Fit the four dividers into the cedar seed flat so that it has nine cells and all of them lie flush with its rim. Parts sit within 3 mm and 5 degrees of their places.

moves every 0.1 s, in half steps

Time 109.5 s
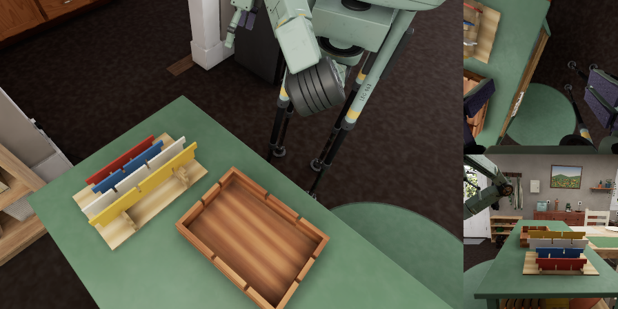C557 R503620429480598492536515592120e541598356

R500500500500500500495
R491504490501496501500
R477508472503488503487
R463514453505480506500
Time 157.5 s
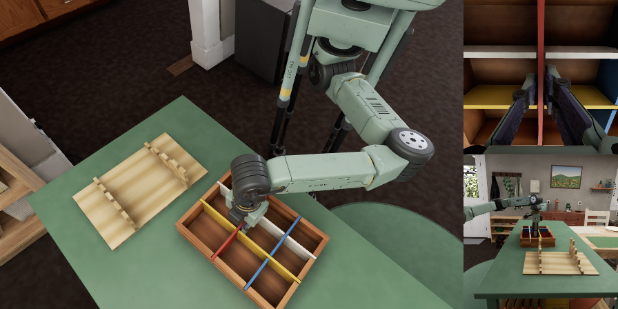C557 R508678315500600500576500435017e594630338

hold
hold
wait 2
R500480500500500500505
R500458500500500500514
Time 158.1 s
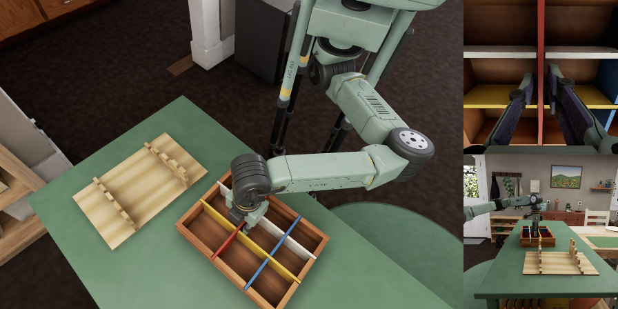C557 R508676315500600500576500435021e594630338

R501436501
R504424504500500500540
R510416518500500500537e505430520
R517416531500500500540e513424526
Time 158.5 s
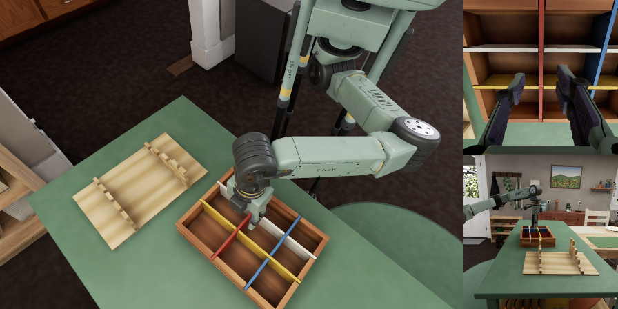C557 R509663316500600500576500435046e594620340

R522426539500500500540
R522442539501500499540
R518458529501500499540
R513470521501500499540
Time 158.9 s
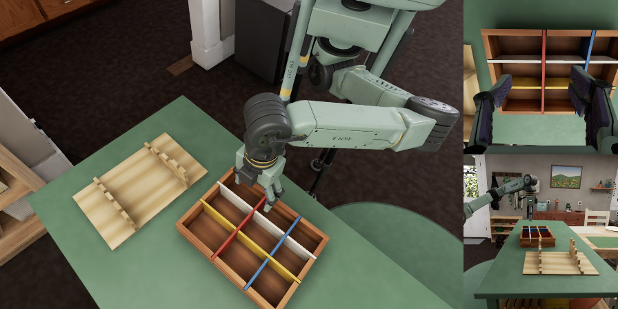C557 R513647325500600500576500435086e598611344

R508486512501500499534
hold
hold
R499500499
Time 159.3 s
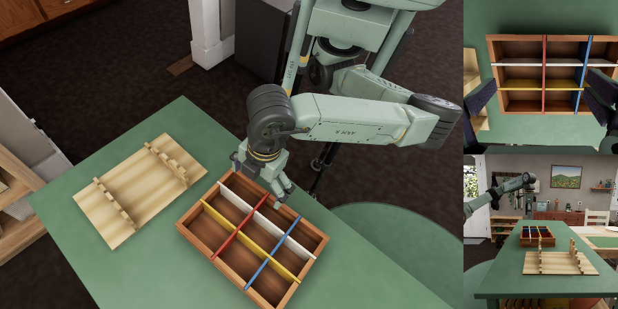C557 R514645326501600500576500435120e599610345

hold
hold
hold
hold
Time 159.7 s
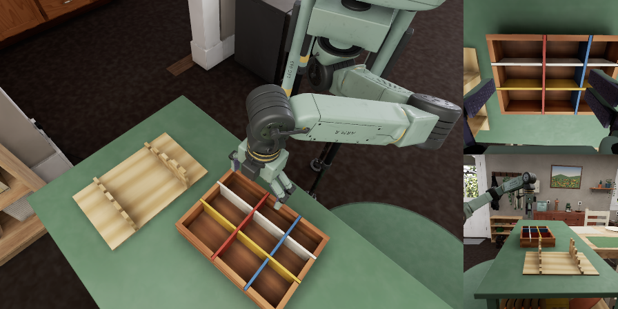C557 R514645326501600500576500435120e598610345

hold
hold
hold
hold
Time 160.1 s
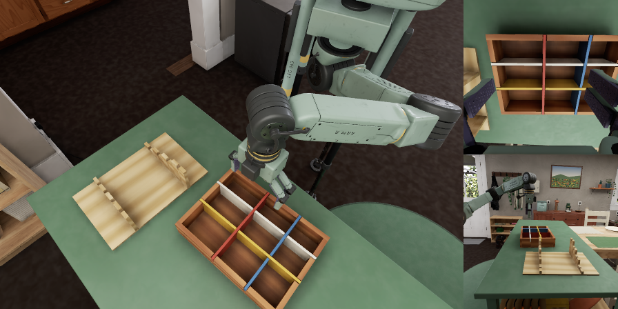C557 R514645326501600500576500435120e598610345

done
